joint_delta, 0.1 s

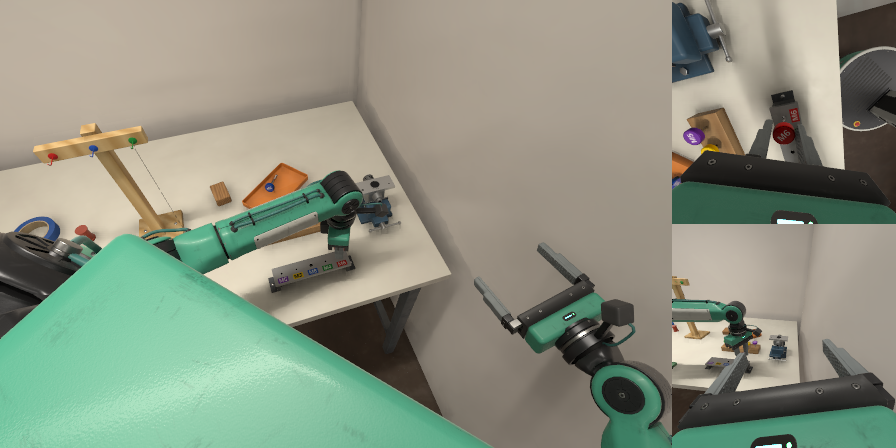R joints -4 21 -17 124 62 -39 128, 505 -70 340, 60 78 -16, 79 -57 23, 110. L joints 21 32 -37 91 38 -90 146, 536 269 90, 0 0 -100, -91 -42 0, 34. Torso joints 872. Camera 119 37 853, 50 29 -81, 50 -86 0

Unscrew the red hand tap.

R501500500499501500500500 L523524454499530521311510
